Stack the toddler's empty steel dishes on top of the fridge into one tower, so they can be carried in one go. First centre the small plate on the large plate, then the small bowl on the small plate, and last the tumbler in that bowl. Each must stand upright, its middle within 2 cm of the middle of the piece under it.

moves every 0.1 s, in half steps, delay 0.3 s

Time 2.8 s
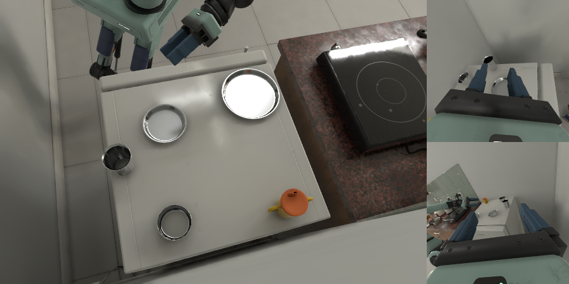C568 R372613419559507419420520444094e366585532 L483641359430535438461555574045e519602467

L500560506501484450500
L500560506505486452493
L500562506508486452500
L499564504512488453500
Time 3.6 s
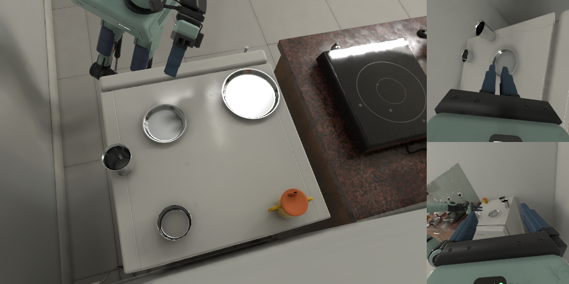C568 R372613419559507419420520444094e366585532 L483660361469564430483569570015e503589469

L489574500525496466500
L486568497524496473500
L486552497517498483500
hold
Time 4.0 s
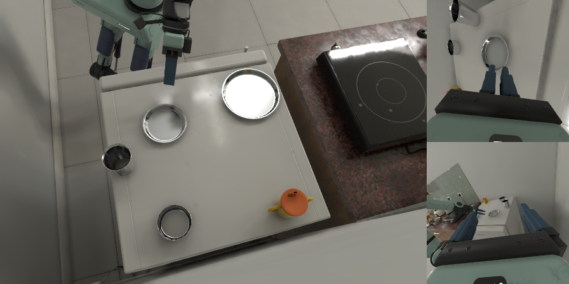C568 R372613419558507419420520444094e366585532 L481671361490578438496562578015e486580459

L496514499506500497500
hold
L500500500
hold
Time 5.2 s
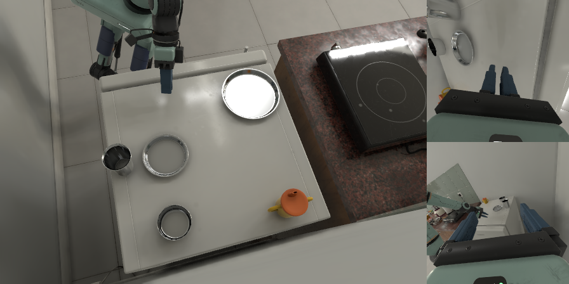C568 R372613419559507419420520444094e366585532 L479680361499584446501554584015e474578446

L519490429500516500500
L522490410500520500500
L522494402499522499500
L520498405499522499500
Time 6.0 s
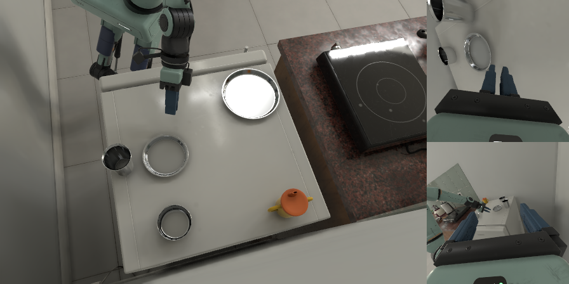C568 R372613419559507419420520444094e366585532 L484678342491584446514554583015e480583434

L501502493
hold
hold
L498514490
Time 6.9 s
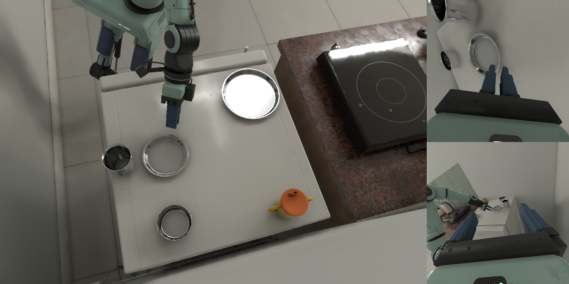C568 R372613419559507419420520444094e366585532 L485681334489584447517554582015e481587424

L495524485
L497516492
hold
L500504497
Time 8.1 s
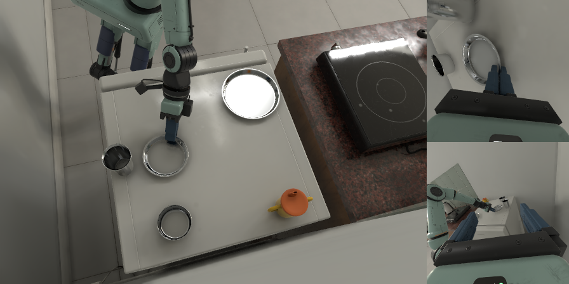C568 R372613419559507419420520444094e366585532 L484690329489584447517554582007e481591416

L501476501500498500500
L506448506500494500500
L520416517500486500500
L537400536500478500500
L559404557500470500500
L576418574500466500500
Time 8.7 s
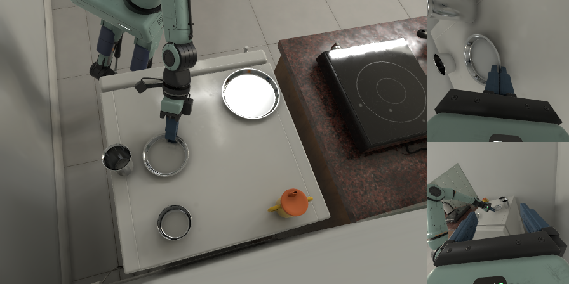C568 R372613419559507419420520444094e366585532 L484687329489584447516554582007e480590417

L586438586500462500500
L595452592500460500500
L598468597500460500500
L601480600500460500500
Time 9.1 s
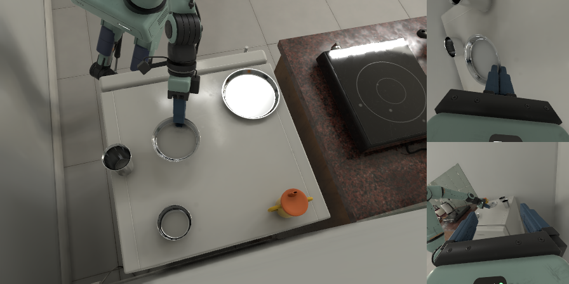C568 R372613419559507419420520444094e366585532 L491672336497584446505554584007e481584431

L601494603500460500500
L599504601500460500500
L599518601501460499500
L597532599501462499500
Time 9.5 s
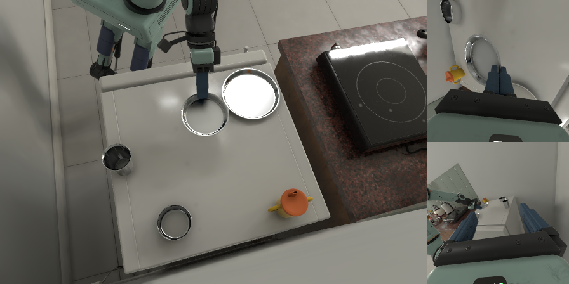C568 R372613419559507419420520444094e366585532 L507666352509584446486555583007e481580445

L589548592501464499500
L578560581500468500500
L559566563500474500500
L542562543500480500500
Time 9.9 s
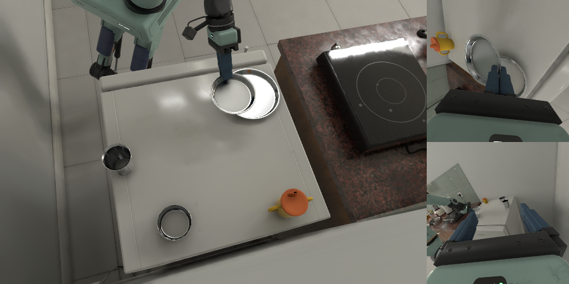C568 R372613419559507419420520444094e366585532 L523668368520584449469554578007e479579452

L525544526
L512524514501494499500
hold
hold
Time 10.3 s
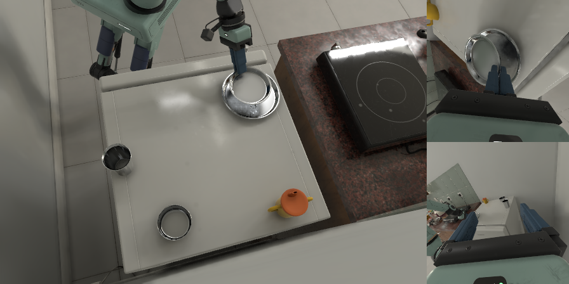C568 R372613419559507419420520444094e366585532 L534677379527584453457554572007e482580451

hold
hold
L500502494
L500506492
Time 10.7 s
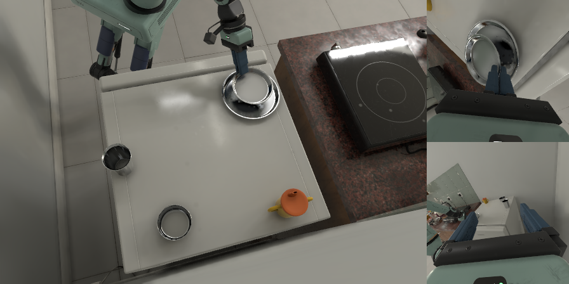C568 R372613419559507419420520444094e366585532 L535681381529584454455554571007e483580450

L503512489
L503518489
L501526493
L499532496
L499536499
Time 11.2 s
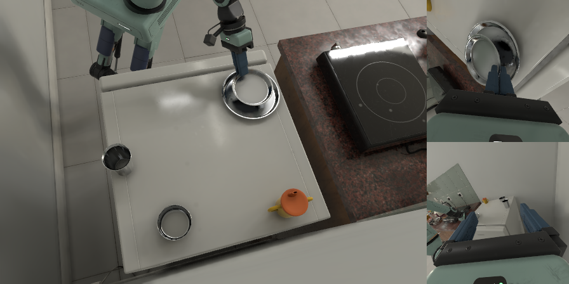C568 R372613419559507419420520444094e366585532 L535681379529584454455554571007e484580448

L500534500499500499500
L500526500
L500516500
hold
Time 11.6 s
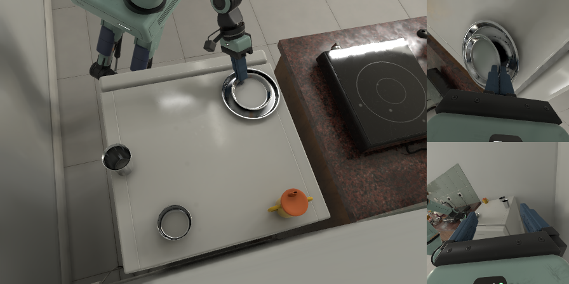C568 R372613419559507419420520444094e366585532 L535686378529584454455554571007e487582446

L500506500501500501510
L500504500501500501507
hold
hold
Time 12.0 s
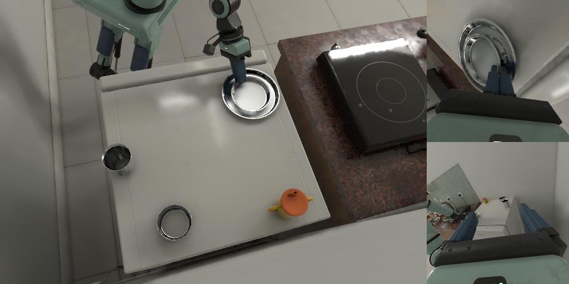C568 R372613419559507419420520444094e366585532 L535689378530583453455555570007e490583445

hold
hold
L493478504
L487458507499498501500
L477440498494496506511
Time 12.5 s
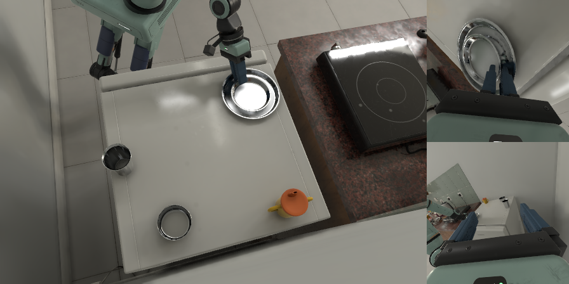C568 R372613419559507419420520444094e366585532 L535690378529584454455555571014e490583445

L463436461490492510500
L450440419485488516522
L444450388482484522500
L440460372479482524515
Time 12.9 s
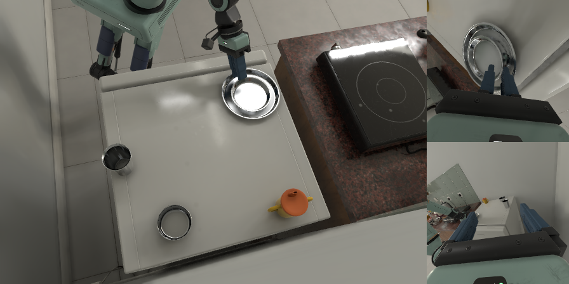C568 R372613419559507419420520444094e366585532 L533683379529583453453555569025e486581447

L440468367479482527500
L440474364476480530515
L441478360477480533500
L441482360478480534515
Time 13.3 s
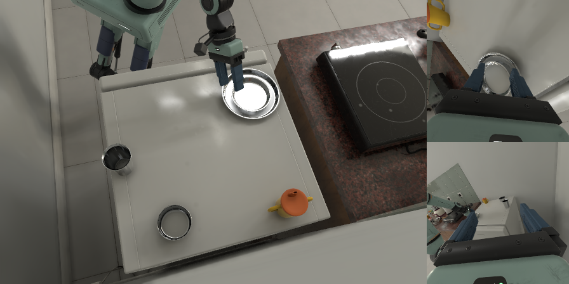C568 R372613419559507419420520444094e366585532 L524675362524581447441556559056e480580443

L441484360481482537500
L441486360481482540508
L441488360482482541500
L442492358482482541500
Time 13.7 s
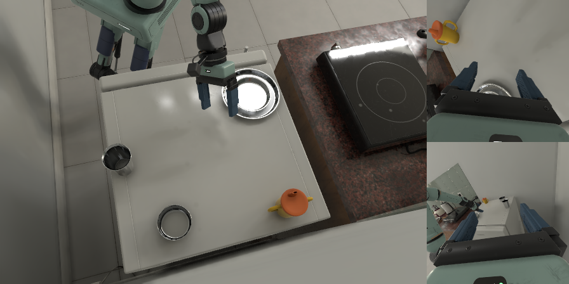C568 R372613419559507419420520444094e366585532 L515672339516578440426550545086e481583433

L444494360485484541500
L444498360488484541500
L444500360491486541500
L447504362492486540500
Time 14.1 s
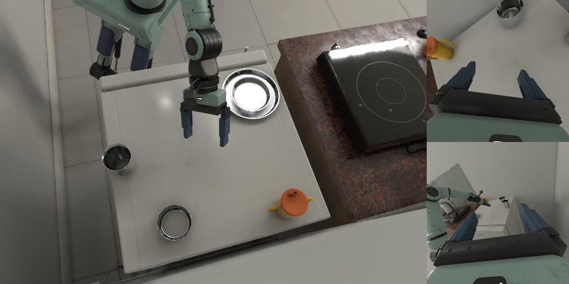C568 R372613419559507419420520444094e366585532 L506670317505575434412535533094e483589420

L448508367492488537500
L454512378494490533500
L463518397496492527500
L475518423498494520500
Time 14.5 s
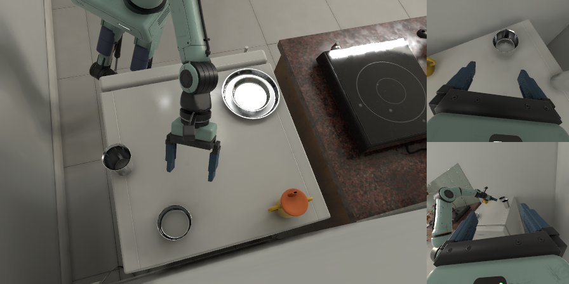C568 R372613419559507419420520444094e366585532 L498670295494571430404515524094e483600405

L484514454
hold
hold
hold
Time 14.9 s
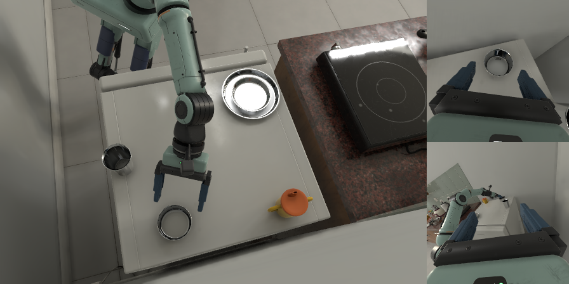C568 R372613419559507419420520444094e366585532 L492673279487569429402501519094e481615392

hold
L497514486
L495528473
L492540462
L494544458
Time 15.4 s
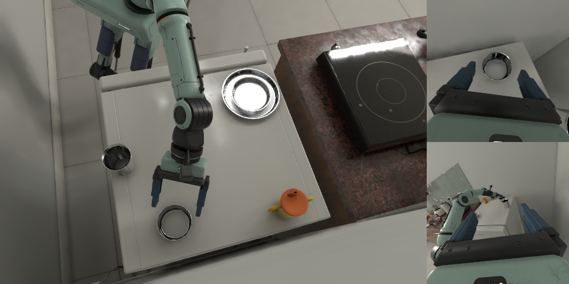C568 R372613419559507419420520444094e366585532 L491673277486568428402500519094e481618390

L494540463
L495534470
L497524480
L498514487
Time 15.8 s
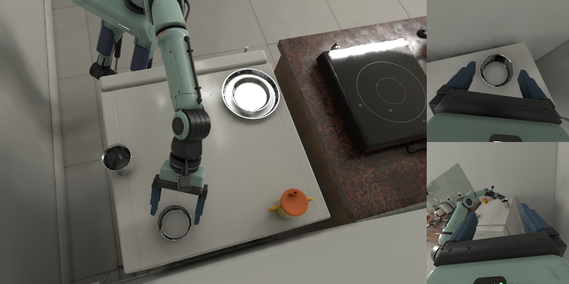C568 R372613419559507419420520444094e366585532 L490678272486568428402500519094e480627386

L498508493
hold
hold
hold
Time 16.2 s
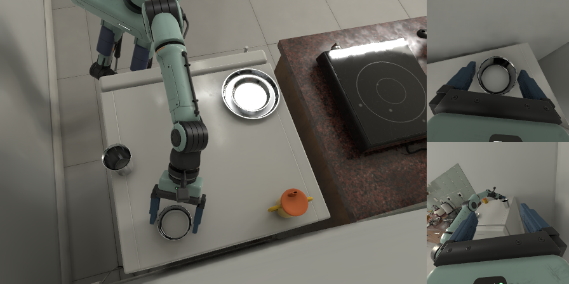C568 R372613419559507419420520444094e366585532 L489683268486568428402500519094e479635382

L500500500500500500460
L500500500500500500460
L500500500500500500460
L500498500500500500490
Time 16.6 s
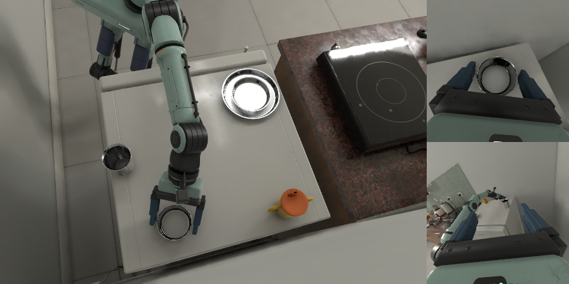C568 R372613419559507419420520444094e366585532 L489683268486568428402500519094e479636382

L500498500500500500490
L500498500500500500490
hold
L500500500
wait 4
L503474506500498500500
L509450514500496500500
L522434538500492500500
L535440564500486500500
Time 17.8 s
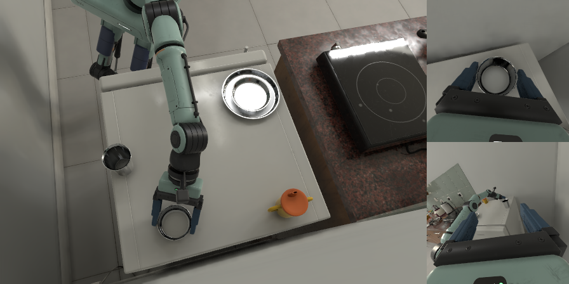C568 R372613419559507419420520444094e366585532 L489683268486568428402500519083e479636382

L550448590500482500500
L557458608500478500500
L564466620501476501500
L567474629503474500500
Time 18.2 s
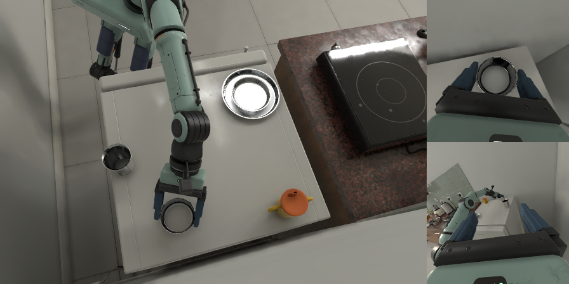C568 R372613419559507419420520444094e366585532 L492675272489568428401500515083e480625386

L572480633503472500500
L573484634501470499500
L575488633500468500500
L575492633501468501500
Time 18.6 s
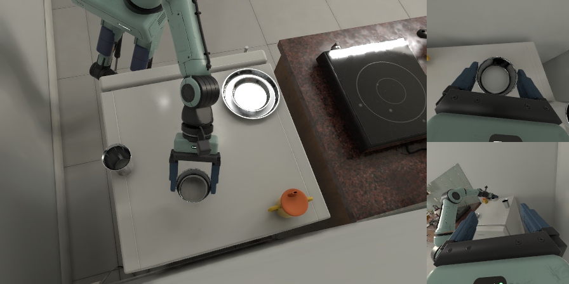C568 R372613419559507419420520444094e366585532 L502669290498568426400500502083e482604401

L575494633501468501500
L575498633503468500500
L575502633501468499500
L575506633501468499500
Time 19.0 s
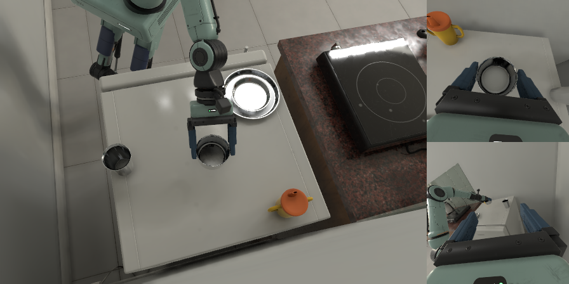C568 R372613419559507419420520444094e366585532 L513666311511568427401500486083e483592416

L576510634500470500500
L573514634501472501500
L572520633501472501500e497482555
L569528627500474500500e489486537
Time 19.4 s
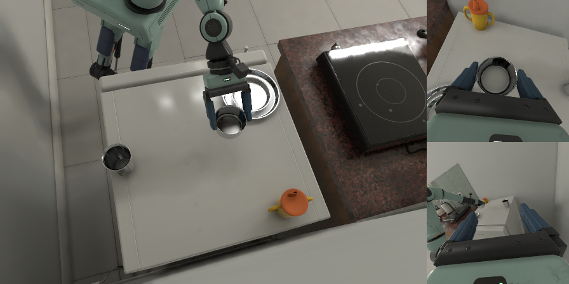C568 R372613419559507419420520444094e366585532 L525666332523568430405500468083e482585429

L561534612500478500500
L548538588501482499500
L534532560501488499500
L518522534
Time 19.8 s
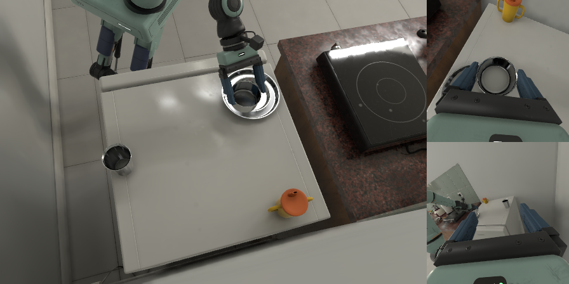C568 R372613419559507419420520444094e366585532 L537668353533568435411499454083e482582438

L509510514
hold
hold
hold
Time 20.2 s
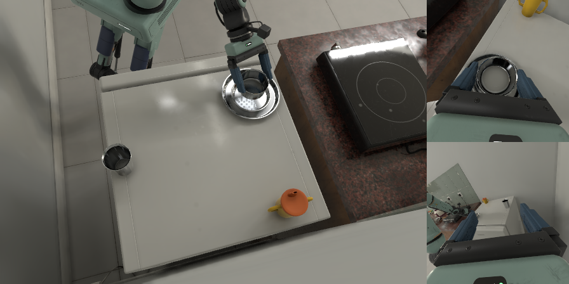C568 R372613419559507419420520444094e366585532 L543673365538568438415500447083e481581438

L500518500
L500534500
L501546501
L503546500
L501536501
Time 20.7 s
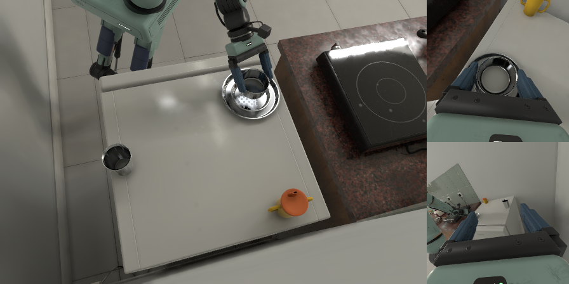C568 R372613419559507419420520444094e366585532 L543674366539568438415500447083e481582437

L500524500
L500512500
L500506500500500500511
hold
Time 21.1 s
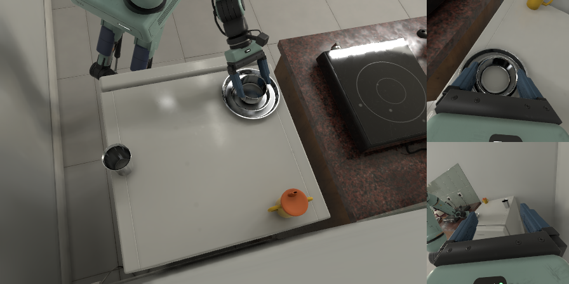C568 R372613419559507419420520444094e366585532 L544681366539569438415500447083e483584432

hold
hold
hold
hold
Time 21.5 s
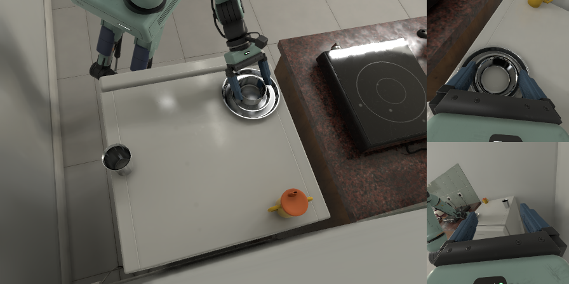C568 R372613419559507419420520444094e366585532 L544683366539568438415500447094e484585431

L492472506
L480444509500502500500
L450424497503506503500
L422422477506510503500
L403432459507512504500
L397444448509512503500
L390456441510514504500
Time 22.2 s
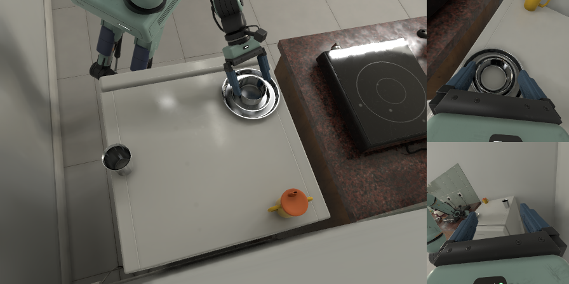C568 R372613419559507419420520444094e366585532 L541676366538569438415500448094e481582437

L383464437511516505500
L377468431511518505500
L376472430511518505500
L374474429511518505500
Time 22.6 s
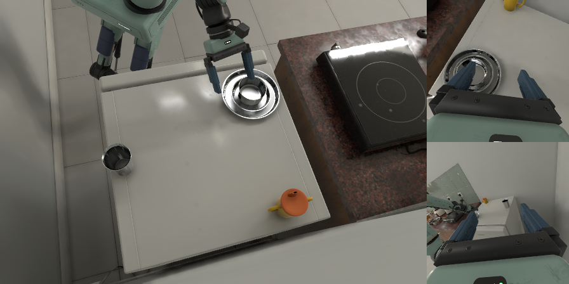C568 R372613419559507419420520444094e366585532 L525667359532572439411501454094e481579449

L376478427511518505500
L374482426511518505500
L376484424511518505500
L376488424513518504500
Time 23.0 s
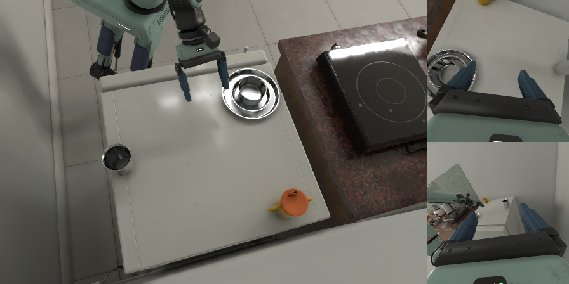C568 R372613419559507419420520444094e366585532 L505662348525577441407501462094e484581448

L377490423513518504500
L378494422513518504500
L378498422513518504500
L384506421511516503500
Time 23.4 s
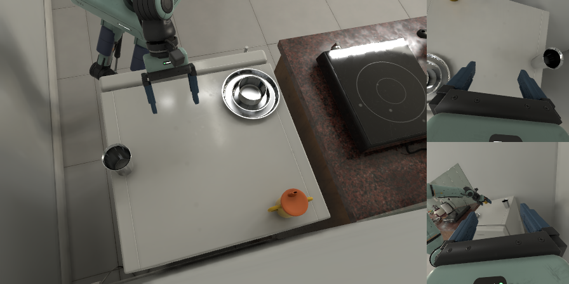C568 R372613419559507419420520444094e366585532 L486659336517581444404500472094e482582437

L390512421509514503500
L408520431507512501500
L430526440506510503500
L457522461
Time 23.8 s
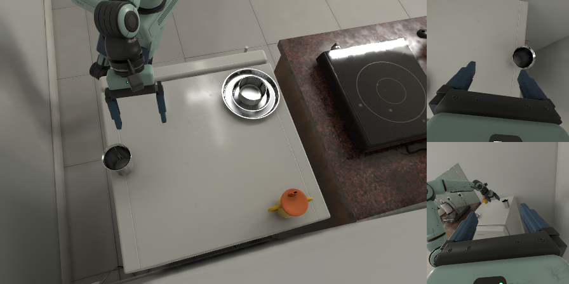C568 R372613419558507419420520444094e366585532 L467658323510586449402500481094e475586423

L478514479
L491506492
hold
hold
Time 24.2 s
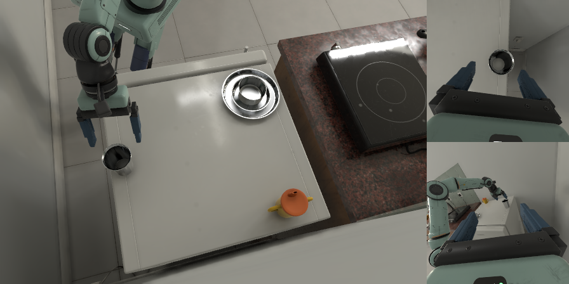C568 R372613419559507419420520444094e366585532 L454662313507588452401500487094e468592411

hold
L501518490
L502536480
L502552472
